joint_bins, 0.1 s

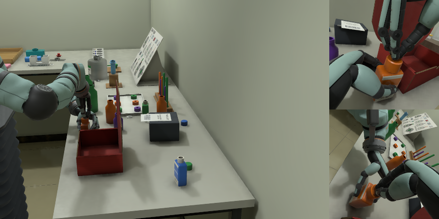R joints 66 29 -68 101 76 -66 31, 421 70 886, 1 -1 -100, 33 94 -1, 0, tips 12 35 104, 17 42 105, 3 41 105. L joints 9 25 -20 103 84 -51 32, 421 68 824, -15 -85 -50, -98 17 0, 23, tips 13 -21 105, 17 -57 105, 4 -57 105. Torso joints 262. Base. Camera 500 -1278 1383, 15 93 -34, 99 -16 0

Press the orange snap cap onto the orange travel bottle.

127 127 127 126 126 129 126 0 128 128 128 128 128 128 128 128 128 128 128 128 128 128 128 128 28 128 128 128 128 128 128 128 128 128 128 128 128 128
